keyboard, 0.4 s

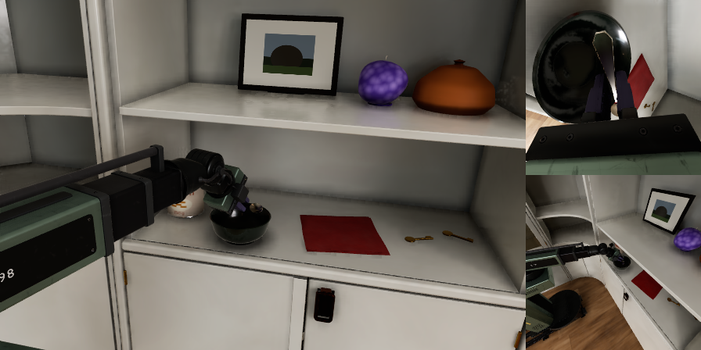R -43 407 909, 36 69 63, 35 -72 60, 12. Camera 506, 1 35 94, 100 -4 0

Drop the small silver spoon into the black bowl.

> z38
